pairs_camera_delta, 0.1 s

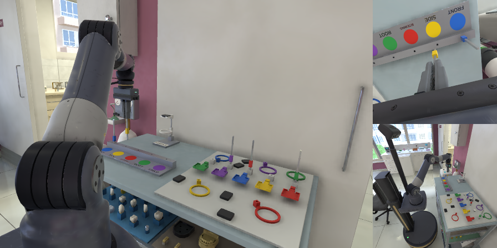R -262 -37 971, -4 97 23, -84 -16 52, 4. Base. Camera 383, 4 -97 -24

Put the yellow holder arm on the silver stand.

position x=-8 y=+15 z=+6 rotation rx=+0.3 ry=-0.1 rz=+0.3 grip=-4 | base forward=+0 left=+0 turn_left=+0.0
